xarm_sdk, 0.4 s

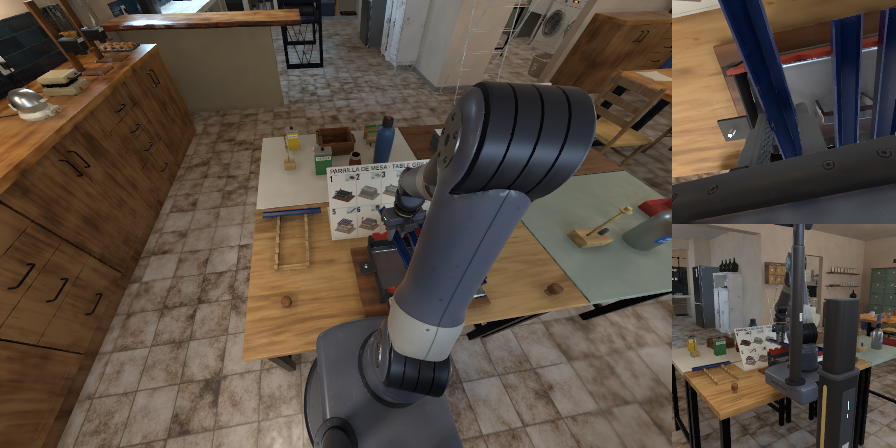R 400 -105 200, 0 1 -100, 11 -99 -1, 28. Base. Head -8 52. Camera 15 143 793, 61 -9 -79, -14 -99 0
arm.set_servo_cartesian([400.5, -105.0, 200.3, -179.7, -0.3, 6.6])
arm.set_gripper_position(213)
base.move(0.0, 0.0, 0.0)
head.move(-7.9, 52.0)

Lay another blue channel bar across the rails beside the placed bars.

arm.set_servo_cartesian([382.7, -131.9, 200.0, -180.0, -0.4, 0.3])
arm.set_gripper_position(0)
base.move(-0.1, -0.1, 0.0)
head.move(-7.9, 52.1)
